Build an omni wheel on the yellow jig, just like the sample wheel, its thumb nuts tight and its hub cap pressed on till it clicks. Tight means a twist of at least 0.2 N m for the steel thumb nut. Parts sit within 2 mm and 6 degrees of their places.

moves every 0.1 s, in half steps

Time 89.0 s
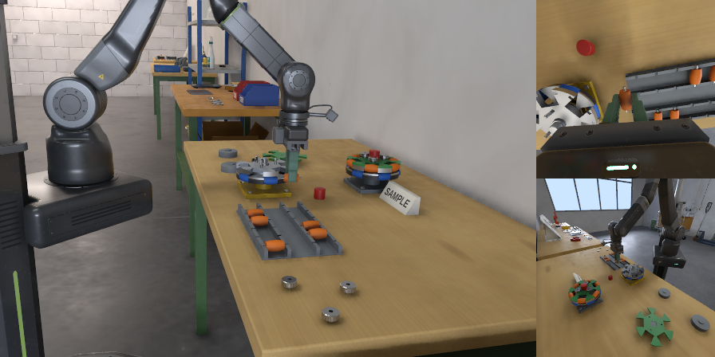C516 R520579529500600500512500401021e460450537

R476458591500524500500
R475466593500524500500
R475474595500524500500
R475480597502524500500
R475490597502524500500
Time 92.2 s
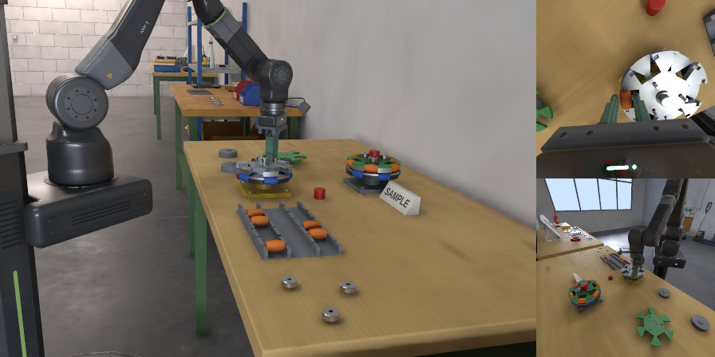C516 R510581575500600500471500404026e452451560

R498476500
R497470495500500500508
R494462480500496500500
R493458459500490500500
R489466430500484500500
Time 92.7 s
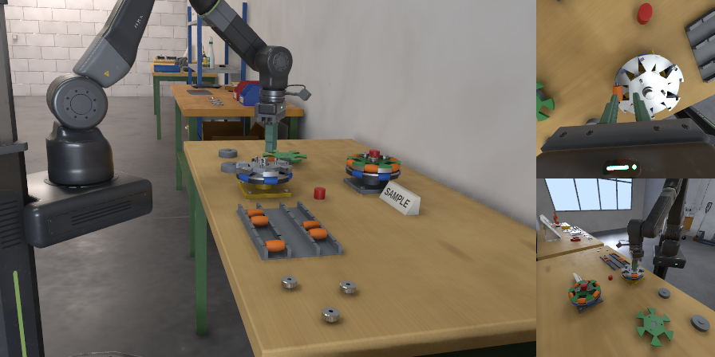C516 R509572569500600500476500403031e447446555

R488478405500482500500
R485492390500480500500
R486502388498478500500
R485510390498478500500
R485516390498478500500
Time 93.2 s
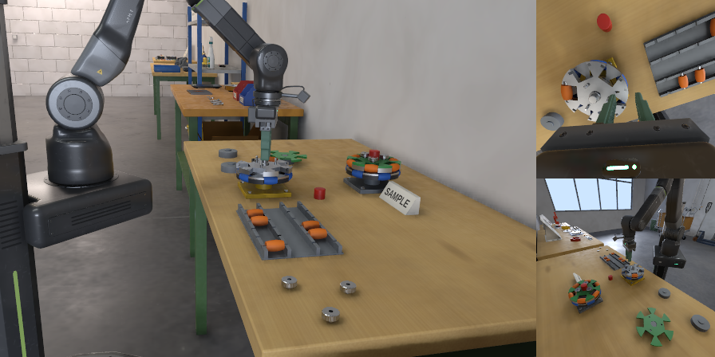C516 R505572539500600500495500400034e445442541

R485522390500478500500
R485526392500478500500
R486534395498478500500
R487540401498478500500
R490544416498482500500
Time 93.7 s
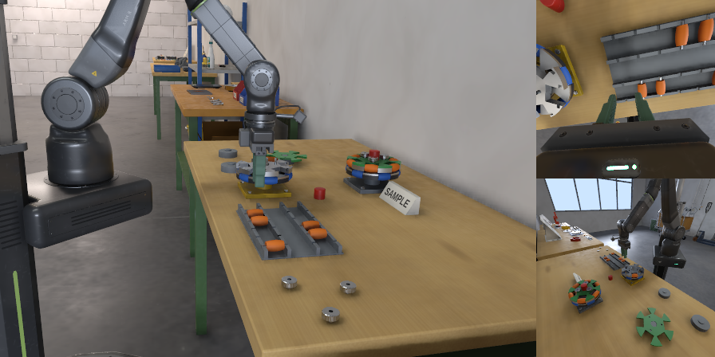C516 R502581511500600501516501401034e452445528

R490544434498486500500
R493540459498490500500
R496532481498494500500
R497518493498496500500
hold
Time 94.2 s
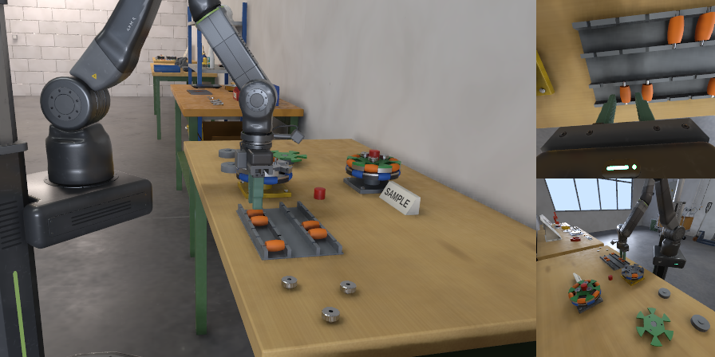C516 R500589503500600500523500403034e459450523

hold
hold
R500512502
R500522502
R500524500
R498520500
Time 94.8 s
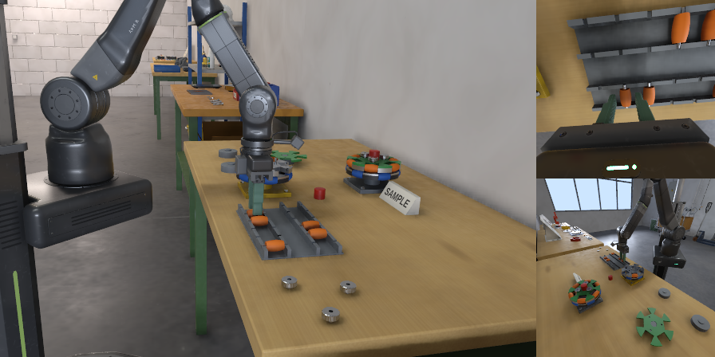C516 R501593503500600500523500403034e462452522

R498514500
R498508502
hold
hold
R500498500500500500482
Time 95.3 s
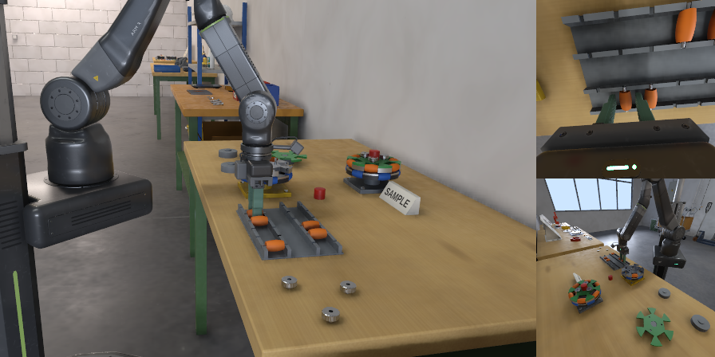C516 R501595503500600500523500403034e464453522

hold
hold
hold
hold
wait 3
R498492502
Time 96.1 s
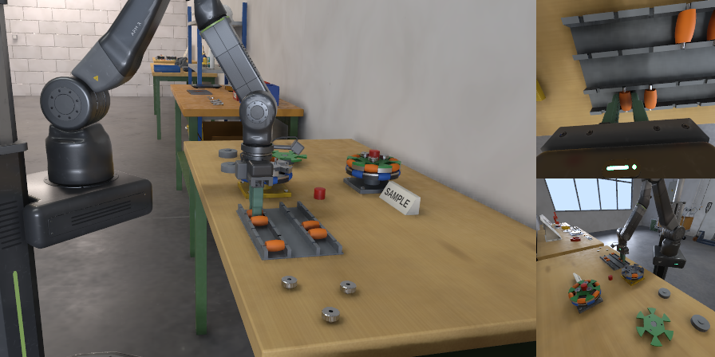C516 R501595503500600500523500403021e464453522

R498484502
R498470502
R496460507500498500500
R495452534500492500500
R492448562500486500500
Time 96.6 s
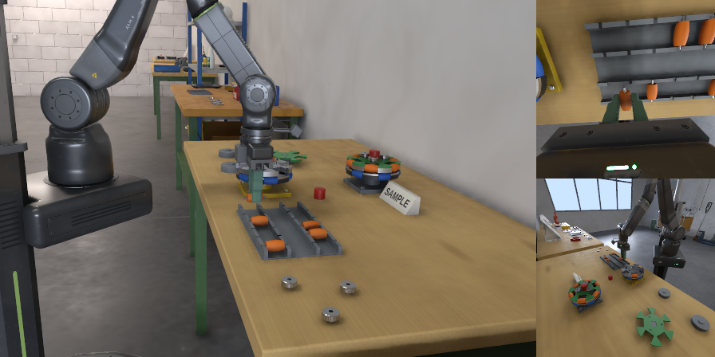C516 R500585508500600500527500404021e457448525

R490450582500482500500
R490456590500480500500
R489462594502480500500
R489464596502480500500
R489468598502478500500
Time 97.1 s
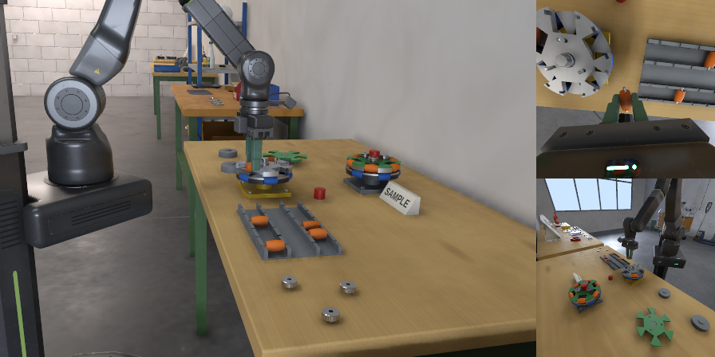C516 R498574533500600499544499410021e444441537

R489472598500478500500
R488476600500478500500
R488482600502480500500
R489490598502480500500
R489500594502480500500
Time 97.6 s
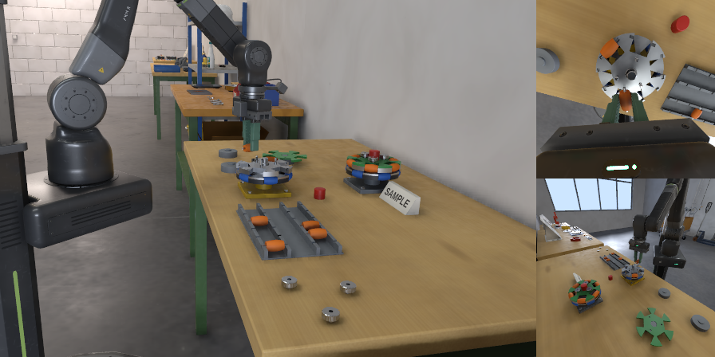C516 R495570560500600499561499421021e437440547

R491516580502484500500
R493528560502488500500
R495532534500490500500
R497528514500494500500
R497516503
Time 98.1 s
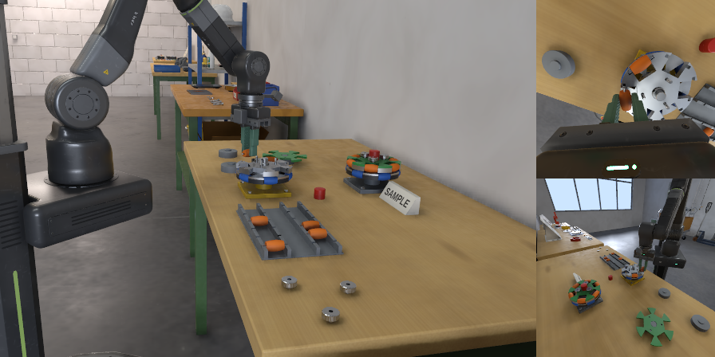C516 R494577571500600499568500427021e441444556

hold
hold
R498506498
R497514497
R496516499
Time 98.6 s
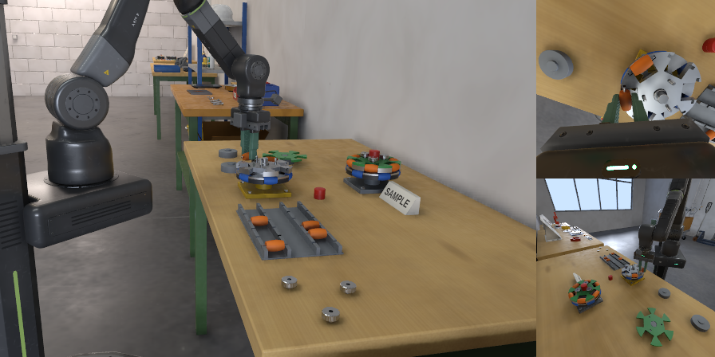C516 R494579571500600500568500427021e443445557

R496516499
R498512500
R498508500500498498515
R498504500500498498505
R498502500500500500500
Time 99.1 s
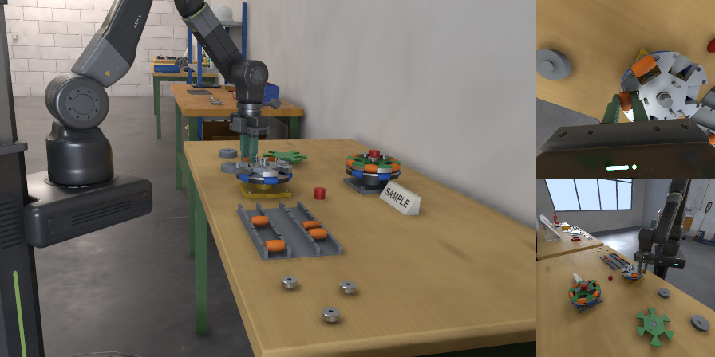C516 R494582571500600500569499427021e444446558

hold
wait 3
R498498500
hold
hold
R498492500
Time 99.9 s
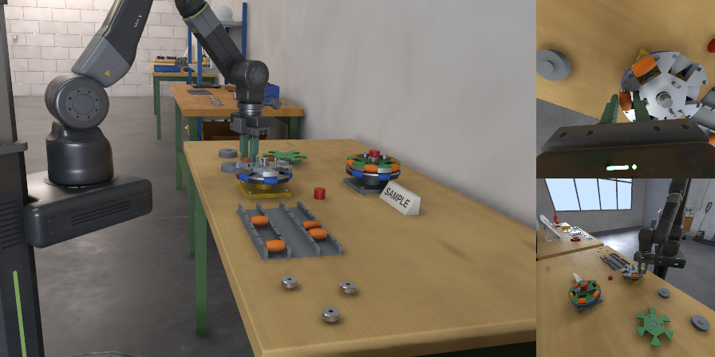C516 R494582571500600500568500427026e445446558

R498484500
R498476500
R498470498500500500508
R498460489500502500500
R501456476500504500500
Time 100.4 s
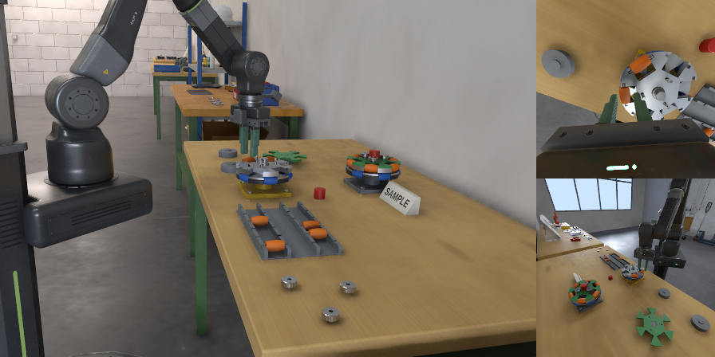C516 R494575571500600500568500427034e440443555

R505468442500510500500
R510488410500516500500
R511500396500518500500
R511506394500518500500
R511512394500520500500
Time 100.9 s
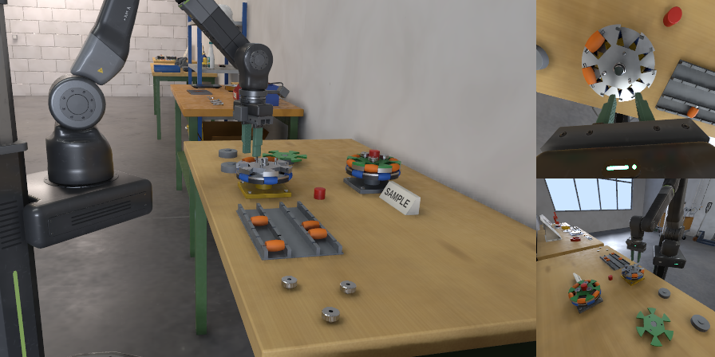C516 R497572548500600500558500418034e440440543

R511516394498520500500
R511516396498520500500
R511518396498520500500
R513522396498520500500
R513526396498520500500
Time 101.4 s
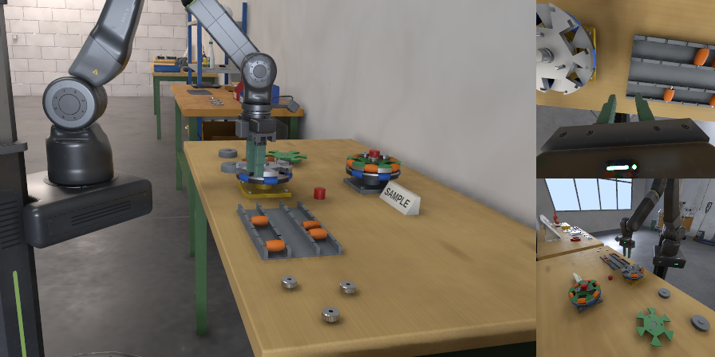C516 R500577519500600500541500409034e448443531

R512528398500520498500
R509532404500520498500
R508534418498516500500
R506534434498512500500
R505532458498508500500
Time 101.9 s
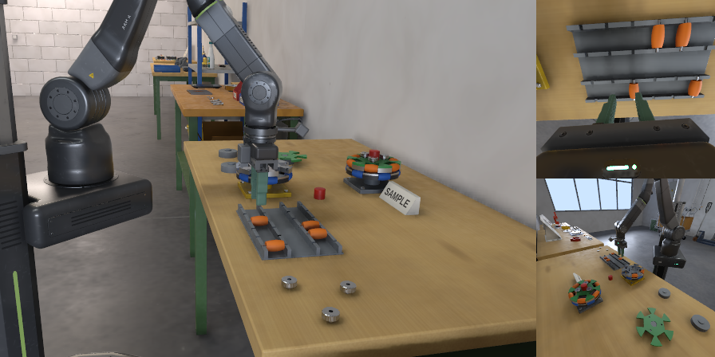C516 R502585496500600501526501403034e458449518

R503526478498506500500
R500514492
R498504498
hold
hold
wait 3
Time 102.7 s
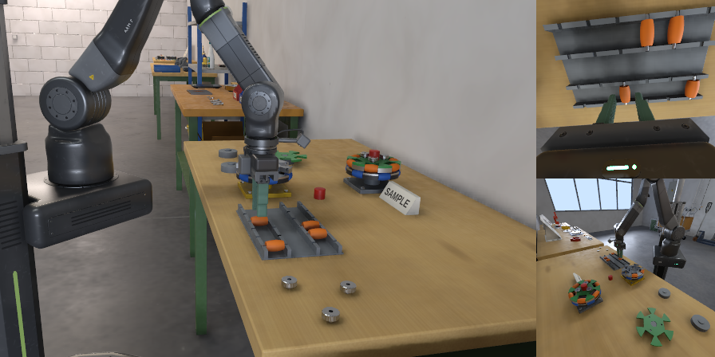C516 R503589492500600500523500403034e461451516

hold
R499510504
R499522504500502500500
R500524502
R500520502
R498514502
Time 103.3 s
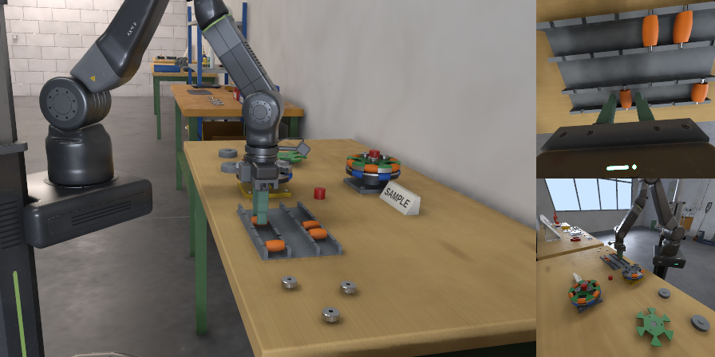C516 R503594493500600500523500403034e465454516

R498508500
hold
hold
R498500502500500500482
hold
hold
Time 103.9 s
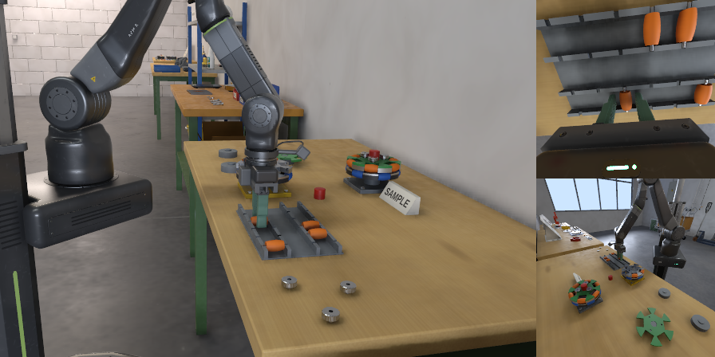C516 R503595493500600500523500403034e466455516

hold
hold
hold
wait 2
R500490500
R500482502
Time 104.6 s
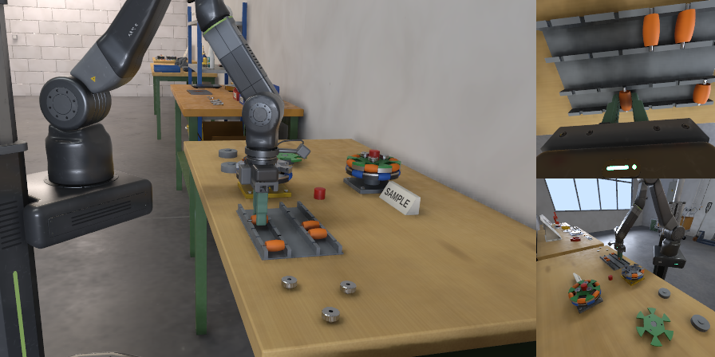C516 R503594493500600500523500403021e465455516

R498470502500498500500
R498458508500492500500
R507448534500476500500
R513446562500458500500
R518450584500446500500
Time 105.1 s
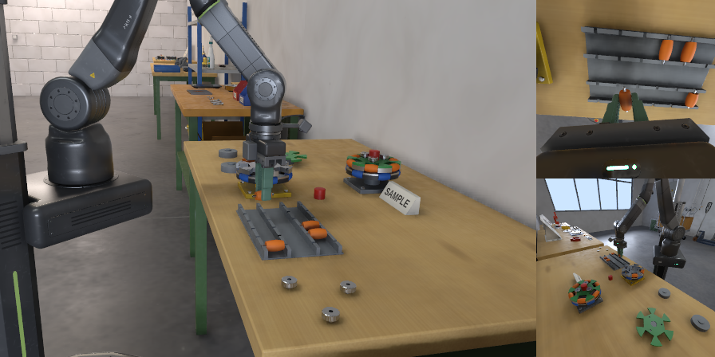C516 R505582502500600500544500410021e457448521

R521458593500442500500
R522464597500440500500
R524470597502438500500
R523474599502436500500
R523478601500436500500
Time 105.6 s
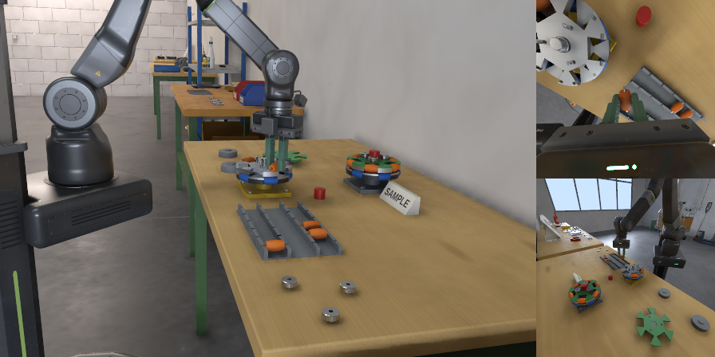C516 R512573529500600499587500450021e452445534

R521482601500438500500
R521486601502438500500
R523492599502440500500
R522498597502444498500
R518510584502452498500
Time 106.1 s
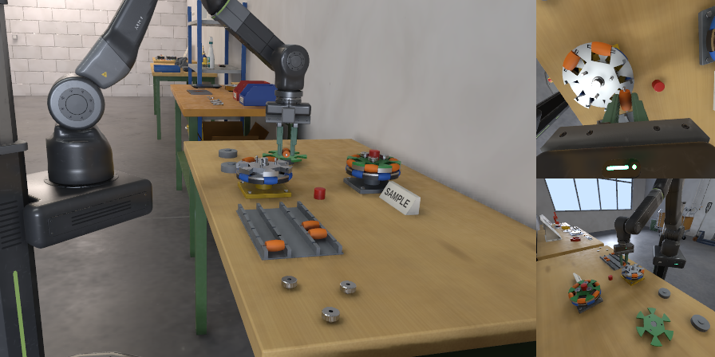C516 R519572556500600500600500504021e453447547

R512518566500462500500
R507524541500472500500
R503524521500482498500
R499514506502492498500
hold
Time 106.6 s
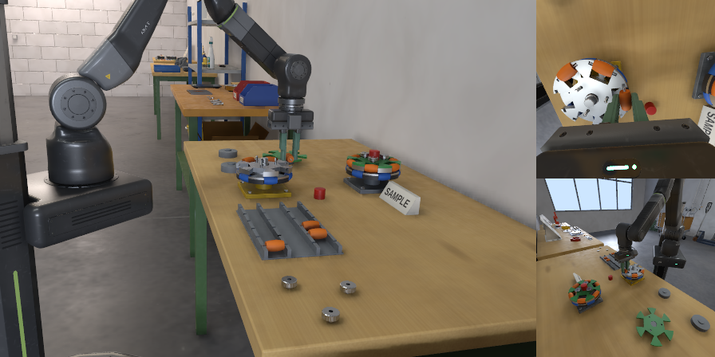C516 R521577564500600500597500523021e457452553

R498498500500500500500
R498498500
R498500500
R495506497
R495514497
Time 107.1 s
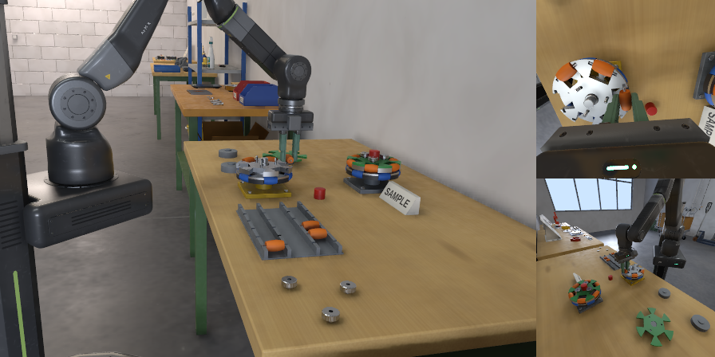C516 R521578563500600500597500523021e457452553

R496516499
R496516499
R498512500
R498508500500500500514
R498504500500500500505
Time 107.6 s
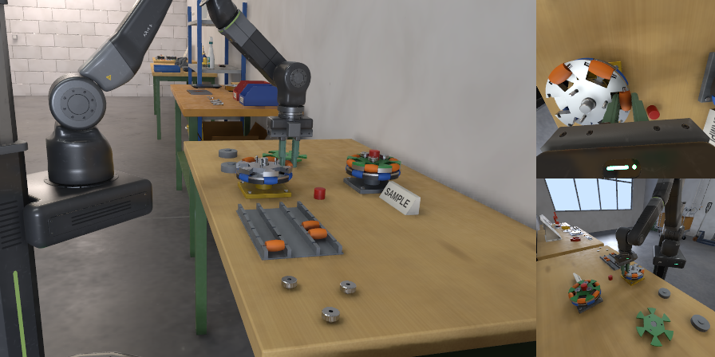C516 R520582563500600500597500523021e459454554

hold
hold
hold
R492498498
hold
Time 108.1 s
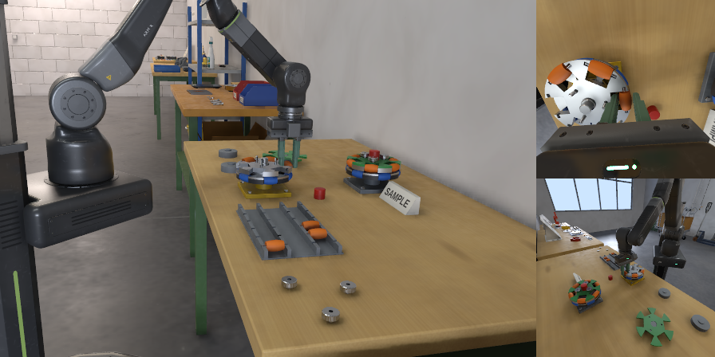C516 R520582563500600500597500523026e460454554

hold
hold
R498498500
hold
R497498497
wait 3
R498490500
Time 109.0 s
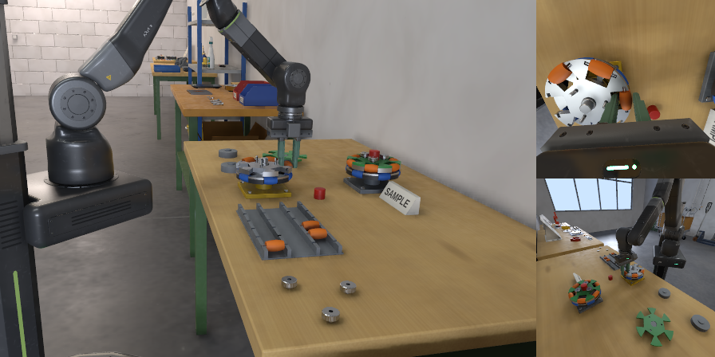C516 R520582563500600500597500523026e460454554

R498482500
R498476500
R498470500500500498508
R498460491500504500500
R499456477500512500500
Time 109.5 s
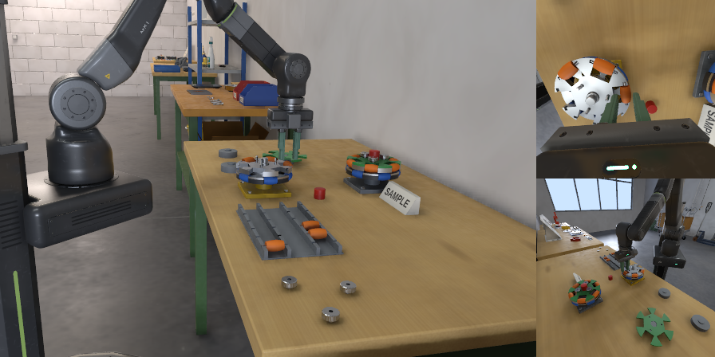C516 R520575562500600500598500522026e456451552

R506468446500530500500
R508486416500546500500
R512498400500554500500
R510506398500558500500
R510512398500560500500
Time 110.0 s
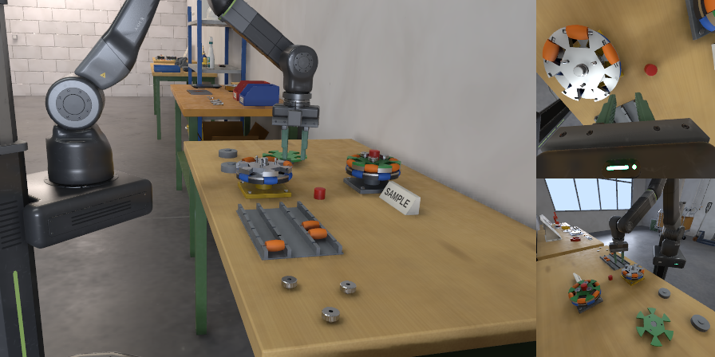C516 R523572541500600500598500480034e457449541

R512514398498560500500
R512514398498560500500
R512518400498560500500
R512522400500560500500
R511524402500560500500
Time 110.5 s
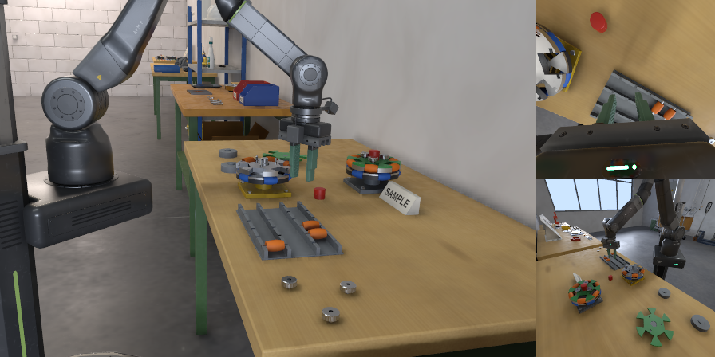C516 R527577513500600500571501430034e463452528

R511528404498558500500
R510530408498554500500
R509532422498548498500
R505532440498538498500
R502530462498526500500
